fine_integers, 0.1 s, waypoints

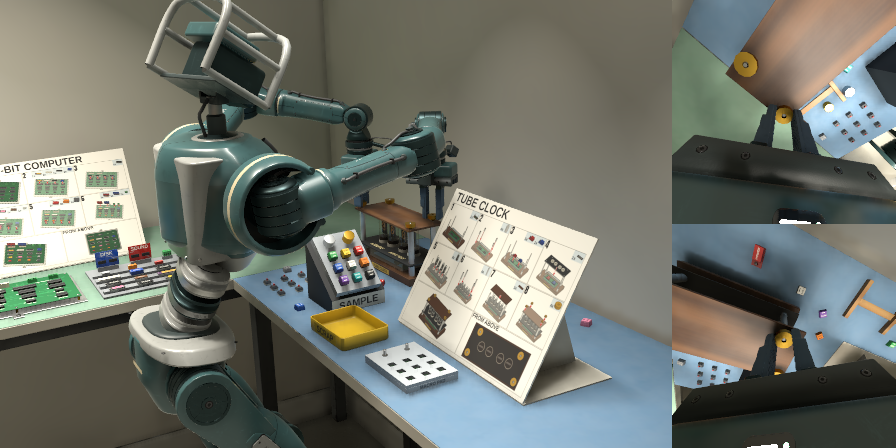R 547 31 955, 0 0 -100, 56 -83 0, 22. L 476 239 956, -1 0 -100, -86 -51 0, 22. Base. Camera -531 -1579 1512, 44 85 -28, 88 -47 -5
54722,3088,95537,30012,9258,-15,2219,47587,23925,95630,27273,-15552,-97,2211,0,0,0

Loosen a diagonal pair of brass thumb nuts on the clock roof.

54687,3186,95532,30020,9256,-4,1410,47603,23931,95561,27298,-15596,-56,1220,-15,-44,-6
